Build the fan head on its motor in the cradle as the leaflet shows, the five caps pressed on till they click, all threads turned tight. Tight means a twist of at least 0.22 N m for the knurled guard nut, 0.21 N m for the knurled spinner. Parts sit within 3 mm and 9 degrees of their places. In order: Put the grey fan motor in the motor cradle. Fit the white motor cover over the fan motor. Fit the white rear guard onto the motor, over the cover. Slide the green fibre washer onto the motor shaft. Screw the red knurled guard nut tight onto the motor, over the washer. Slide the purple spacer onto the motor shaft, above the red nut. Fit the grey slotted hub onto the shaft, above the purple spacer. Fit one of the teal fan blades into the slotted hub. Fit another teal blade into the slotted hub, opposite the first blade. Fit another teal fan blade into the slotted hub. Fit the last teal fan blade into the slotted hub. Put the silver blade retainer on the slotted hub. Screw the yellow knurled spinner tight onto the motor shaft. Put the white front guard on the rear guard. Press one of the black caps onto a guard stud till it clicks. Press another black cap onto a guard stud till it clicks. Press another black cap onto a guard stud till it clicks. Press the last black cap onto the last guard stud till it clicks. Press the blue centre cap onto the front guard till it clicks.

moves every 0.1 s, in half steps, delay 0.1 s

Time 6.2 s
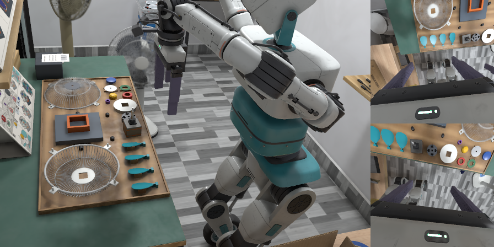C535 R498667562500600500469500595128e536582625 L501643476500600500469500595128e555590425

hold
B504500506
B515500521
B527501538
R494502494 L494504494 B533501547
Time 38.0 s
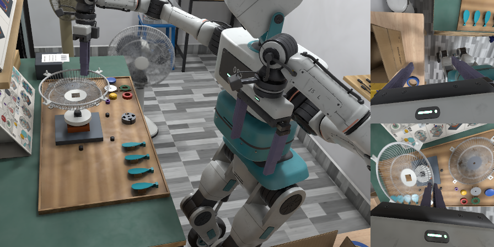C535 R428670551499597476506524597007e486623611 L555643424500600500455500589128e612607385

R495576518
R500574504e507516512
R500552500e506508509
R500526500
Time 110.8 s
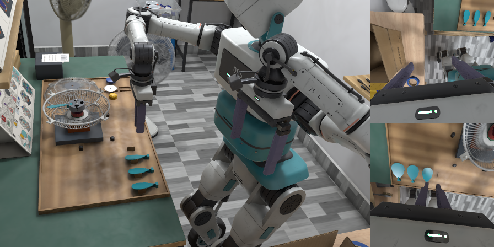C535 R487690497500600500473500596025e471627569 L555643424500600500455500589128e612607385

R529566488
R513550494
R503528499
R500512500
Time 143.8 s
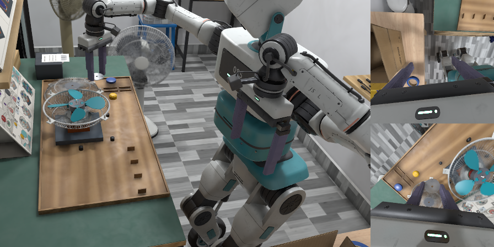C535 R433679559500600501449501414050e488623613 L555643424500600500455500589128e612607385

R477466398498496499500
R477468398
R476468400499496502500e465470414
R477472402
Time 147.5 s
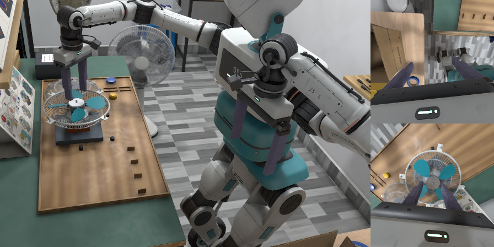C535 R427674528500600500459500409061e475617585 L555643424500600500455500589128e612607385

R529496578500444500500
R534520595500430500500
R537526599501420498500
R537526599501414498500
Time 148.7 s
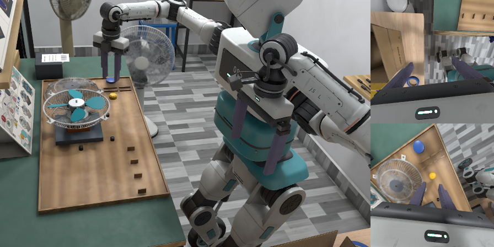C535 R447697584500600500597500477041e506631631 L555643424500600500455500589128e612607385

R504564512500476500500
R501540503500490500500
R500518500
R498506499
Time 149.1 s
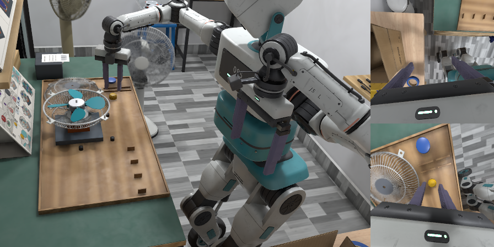C535 R448704585500600500599500485041e507632631 L555643424500600500455500589128e612607385

hold
R500500500
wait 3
R500520500
R500540500
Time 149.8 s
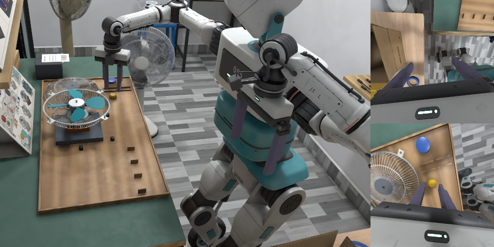C535 R447705585500600500599500485041e507632631 L555643424500600500455500589128e612607385

R502542501
R502530501
R500516500
R498508499
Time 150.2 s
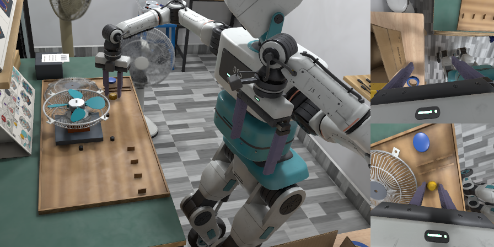C535 R448713585500600500599500485041e506633631 L555643424500600500455500589128e612607385

hold
hold
R500500500499500502460
R500500500500500500460
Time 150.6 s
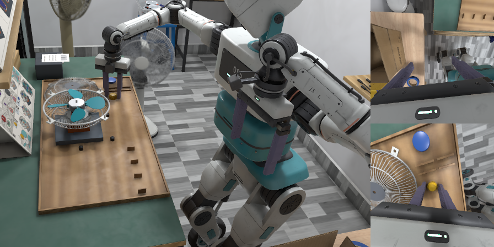C535 R448713585500600500599500485041e506633631 L555643424500600500455500589128e612607385

R500500500500500500460
hold
R500500500500500500467
hold
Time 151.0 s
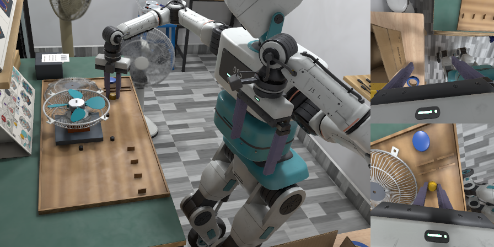C535 R448713585500600500599500485030e506633631 L555643424500600500455500589128e612607385

hold
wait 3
R500472500
R501444498500498500500
R500420496500486500500
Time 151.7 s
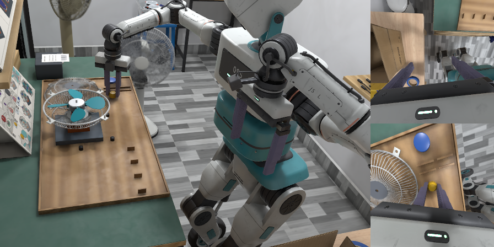C535 R448707585500600500599500485030e507633631 L555643424500600500455500589128e612607385

R496410488500470500500
R488412471500454500500
R483422452501442498500e457478470 Le500500500
R476438433501432498500e444470455
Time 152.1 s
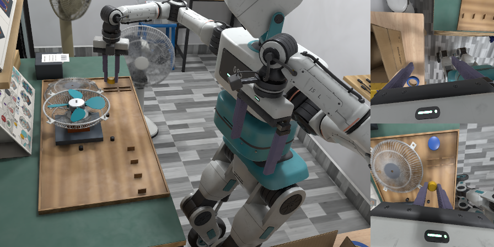C535 R446689579500600499598500517030e503630628 L555643424500600500455500589128e612607385

R469452421502424501500
R469464414500420500500
R468468413500416500500
R466468412500414500500
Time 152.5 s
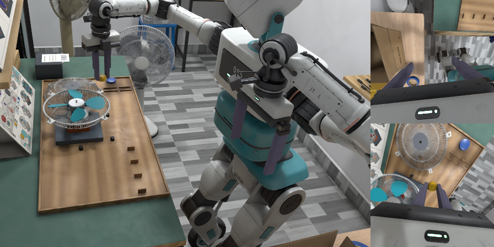C535 R439680561500600500571500570030e490624615 L555643424500600500455500589128e612607385

R467468410499414502500
R467468410499416502500
R467466410499420502500e462474419
R469468411499426502500e467472415
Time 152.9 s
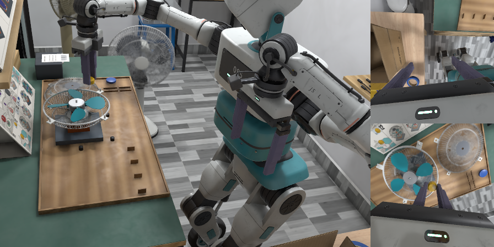C535 R432673541501600500516500599030e479619598 L555643424500600500455500589128e612607385

R468472416499434502500
R475500432499448502500
R482528453499464502500
R489540476499480502500
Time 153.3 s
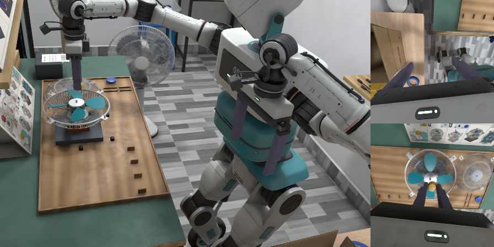C535 R426673526501600499475501597030e475618583 L555643424500600500455500589128e612607385

R495538492500490500500
R500526500
R500512500
hold
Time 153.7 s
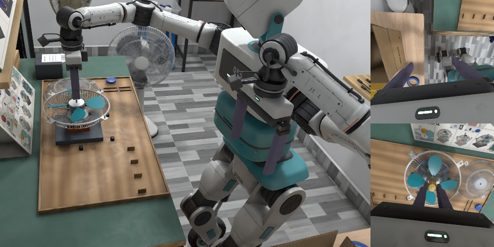C535 R426678525501600500472501596030e474620582 L555643424500600500455500589128e612607385

hold
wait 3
R502508501
R502514501501500503500
R502518501
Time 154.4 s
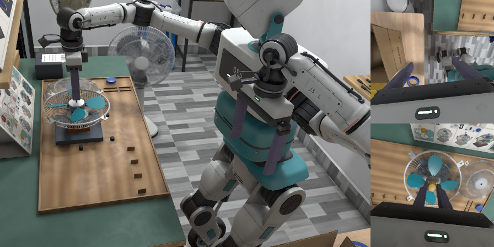C535 R426679525500600500472500596030e474621583 L555643424500600500455500589128e612607385

R500518500
R500514500
R500508500
R500502500
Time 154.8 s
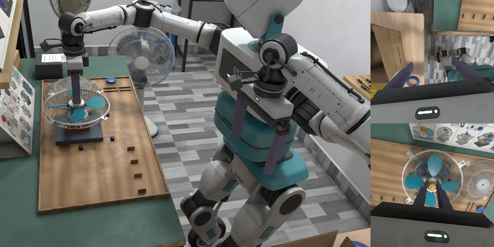C535 R426682526499600500472500596030e474622584 L555643424500600500455500589128e612607385

hold
hold
R500500500498522499500
R500500500498550499500
R500500500500578500500
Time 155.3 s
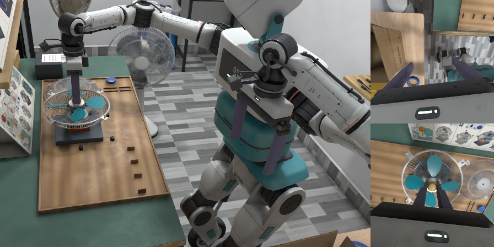C535 R426682526500600500484500599030e474622583 L555643424500600500455500589128e612607385

R501500498500598500500
R500500500498608499500
R500500500497610501500e501492503
R500500500499610502500
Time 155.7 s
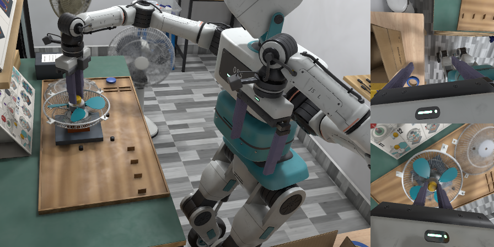C535 R426682526500600500554500584030e474621583 L555643424500600500455500589128e612607385

R500500500499610502500
R500500500499610502500
R500500500500610500500
R500500500500610500500
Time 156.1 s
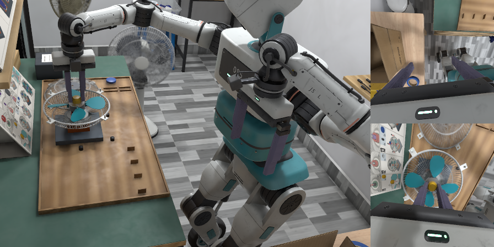C535 R426682526500600500598500517030e474621583 L555643424500600500455500589128e612607385

R500500500500610500500
R500500500499610502500e500490500
R500500500500610500500
R500500500500612500500
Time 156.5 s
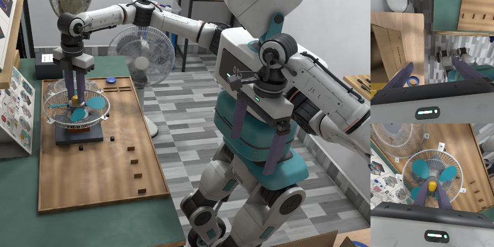C535 R426682526500600500573500431030e474619583 L555643424500600500455500589128e612607385

R500500500502612501500
R500500500500610500500
R502500501500610500500
R502500501502610501500e501490498
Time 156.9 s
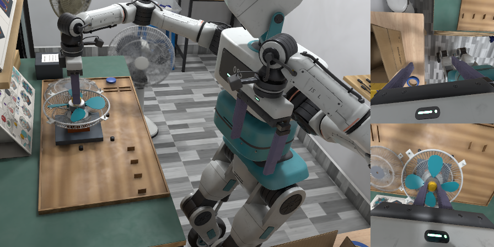C535 R426682526500600500508500400030e474619583 L555643424500600500455500589128e612607385

R502500501501610498500
R502500501501610498500
R502500501501610498500
R502500501500610500500
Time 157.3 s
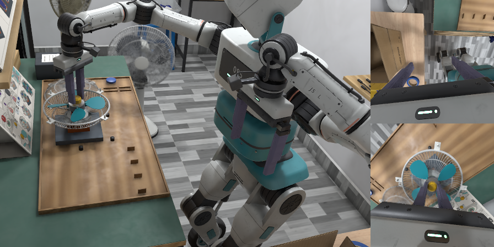C535 R426682526500600500425500434030e475618583 L555643424500600500455500589128e612607385

R502500501500612500500
R502500501501612498500e502490497
R500500500501606498500
R502500501500586500500
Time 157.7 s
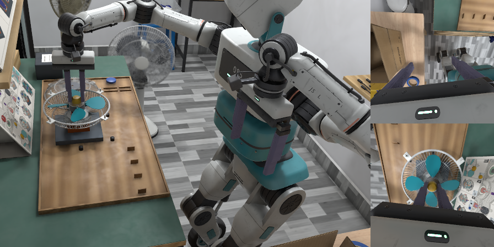C535 R426682526500600500400500500030e475616583 L555643424500600500455500589128e612607385

R502500501500564500500
R502500501500534500500
hold
R500500500501502498500
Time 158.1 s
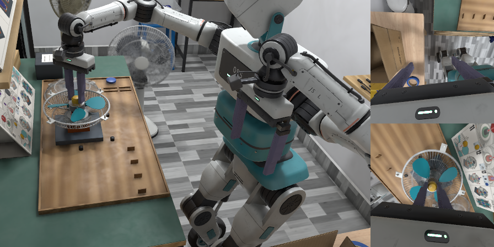C535 R426682526499600500408500538030e475616583 L555643424500600500455500589128e612607385

hold
hold
R502500501498500499512
hold
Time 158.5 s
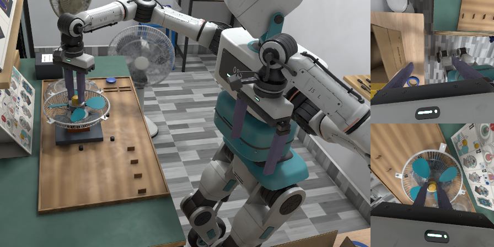C535 R426682526500600500408500539030e475616583 L555643424500600500455500589128e612607385

hold
R502500501500500500500
R500500500
hold
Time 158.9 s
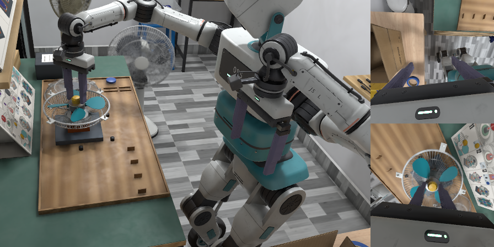C535 R426683526500600500408500539042e475616583 L555643424500600500455500589128e612607385

R498500499500496500500
R500500500500476500500
R500500500500450500500
R500500500500420500500
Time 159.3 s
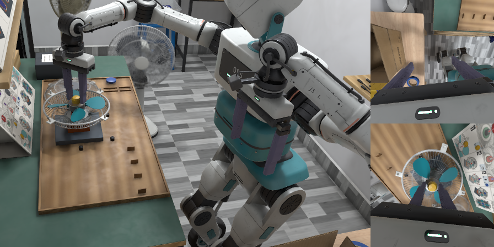C535 R426682526500600500404500527042e475616583 L555643424500600500455500589128e612607385

R500500500500396500500
R500500500500386500500
R500500500500384500500e500500500
R500500500500384500500
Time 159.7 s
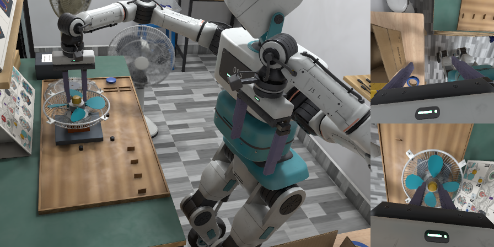C535 R426683526501600500418500443042e475617583 L555643424500600500455500589128e612607385

R500500500500384500500
R500500500500384500500
R500500500500384500500
R500500500500384500500
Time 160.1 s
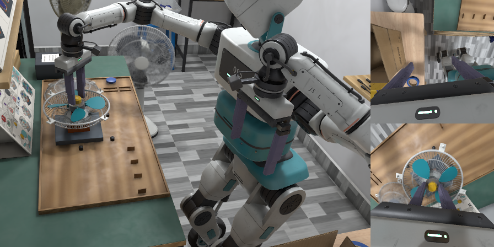C535 R426682526501600500480500402042e474619583 L555643424500600500455500589128e612607385

R500500500500384500500
R500500500500384500500e500498500
R500500500500384500500
R500500500500384500500
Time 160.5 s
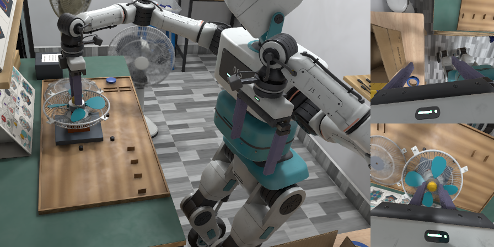C535 R426682526500600501562500422042e474619583 L555643424500600500455500589128e612607385

R500500500500384500500
R500500500500384500500
R500500500500384500500
R500500500500384500500
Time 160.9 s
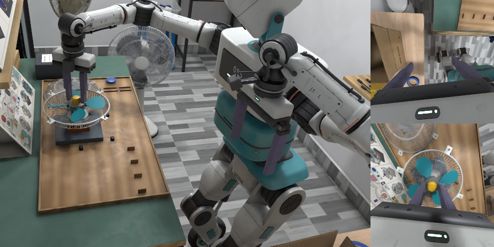C535 R426682526499600500600501498042e474621584 L555643424500600500455500589128e612607385

R500500500501384498500
R500500500501384498500e501496498
R498502499500384500500
R498500499500384500500
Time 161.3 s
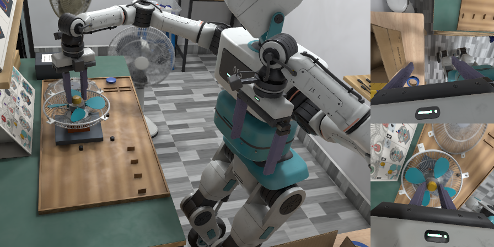C535 R426683526500600500557500582042e474621584 L555643424500600500455500589128e612607385

R500500500500388500500
R500500500500408500500
R500500500500434500460
R500500500500466500460
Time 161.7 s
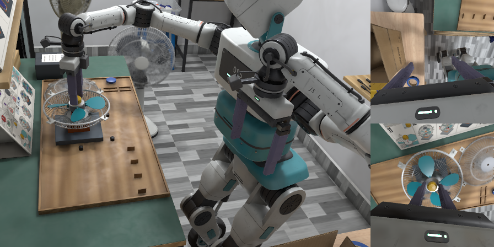C535 R426682526500600499492500600042e474622584 L555643424500600500455500589128e612607385

R500500500500490500460
hold
R500500500500500500490
R500500500500500500490
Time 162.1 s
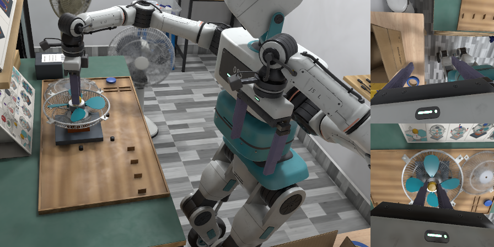C535 R426683526500600500488500599031e474622584 L555643424500600500455500589128e612607385

R500500500500504500490
R500500500500524500500
R500500500500550500500
R500500500500580500500
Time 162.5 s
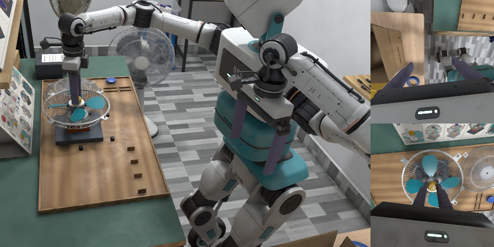C535 R426683526500600500514500599031e474622584 L555643424500600500455500589128e612607385

R500500500500604500500
R500500500500614500500e501490498
R502500501500616500500
R502500501500618500500
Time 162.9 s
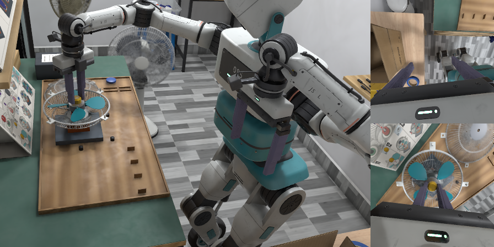C535 R426683525499600500577500564031e474621583 L555643424500600500455500589128e612607385

R502500501500618500500
R502500501500616500500
R502500501500616500500
R502500501500616500500
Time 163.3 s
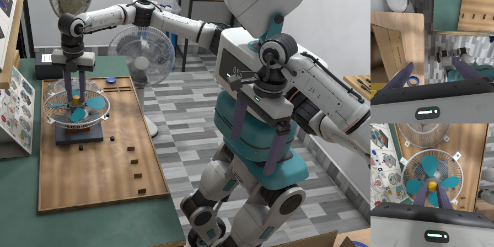C535 R426683525500600500598500481031e474621583 L555643424500600500455500589128e612607385

R502500501500616500500e501488498
R502500501500618500500
R502500501500618500500
R502500501500616500500
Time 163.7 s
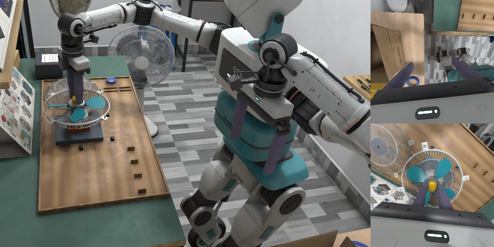C535 R426683526500600500548500412031e474619583 L555643424500600500455500589128e612607385

R502500501500616500500
R502500501500616500500
R502500501500618500500
R502500501500618500500
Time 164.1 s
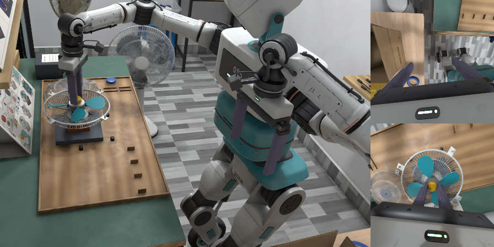C535 R426683526500600500463500407031e474619583 L555643424500600500455500589128e612607385

R500500500500616500500e501490498
R500500500500616500500
R500500500500616500500
R500500500500616500500
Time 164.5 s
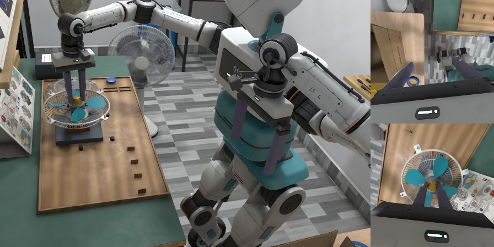C535 R426683526500600500405500468031e475617583 L555643424500600500455500589128e612607385

R500500500500614500500
R500500500500594500500
R500500500500566500500e501492498
R500500500500536500500
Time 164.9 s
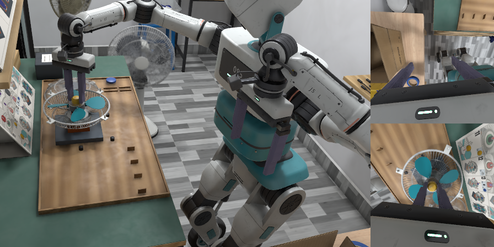C535 R426683526500600499407500536031e475616583 L555643424500600500455500589128e612607385

hold
hold
R500500500500500500511
hold
hold
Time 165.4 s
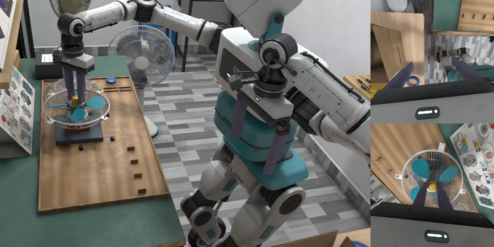C535 R426683526500600499409500541031e475616583 L555643424500600500455500589128e612607385

hold
R500500500500496500500
R502500501500476500500
R502500501500450500500
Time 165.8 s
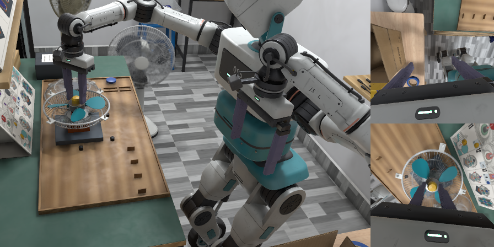C535 R426683526500600499406500534042e475616583 L555643424500600500455500589128e612607385

R500500500500418500500
R500500500500396500500
R500500500500386500500
R500500500500384500500
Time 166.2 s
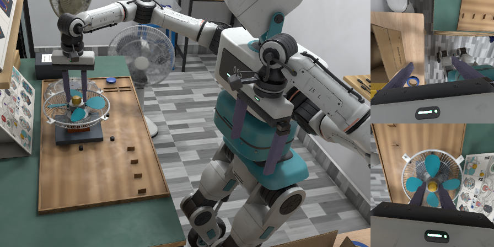C535 R426683526501600500407501464042e475618583 L555643424500600500455500589128e612607385

R500500500500384500500
R500500500500384500500e499498497
R498500499499384502500
R498500499499384502500
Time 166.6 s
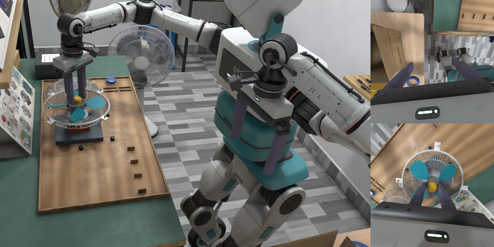C535 R426683526500600500468500405042e474618583 L555643424500600500455500589128e612607385

R500502500500384500500
R500500500500384500500
R500500500500384500500
R500500500500384500500
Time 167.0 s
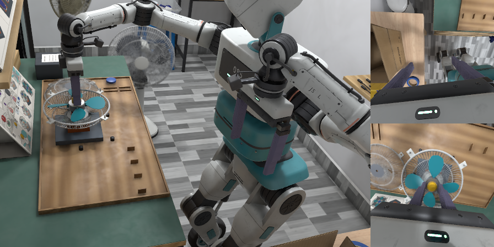C535 R426683526500600500552500414042e474620583 L555643424500600500455500589128e612607385

R500500500500384500500
R500500500500384500500e500498500
R500500500500384500500
R500498500500384500500
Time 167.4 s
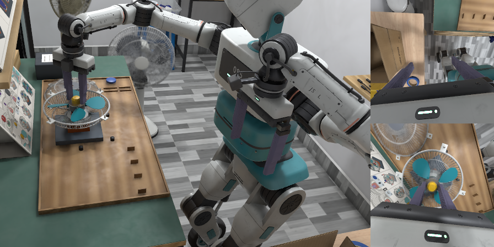C535 R426683526500600500599500485042e474620583 L555643424500600500455500589128e612607385

R500500500500384500500
R500500500500384500500
R500500500500384500500
R500500500500384500500
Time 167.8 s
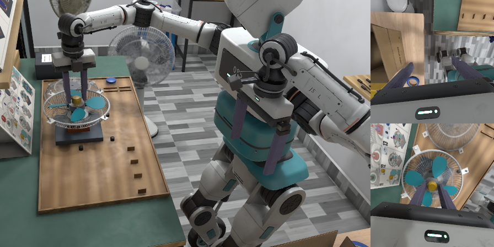C535 R426683526500600500575501566042e474622584 L555643424500600500455500589128e612607385

R500502500500384500500e500498500
R500500500500388500500
R500498500502410501500
R500500500502434501460
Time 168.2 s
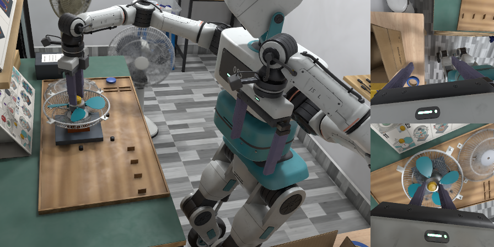C535 R426683526500600500506500600042e474622584 L555643424500600500455500589128e612607385

R500500500500464500460
R500500500500488500460
hold
hold
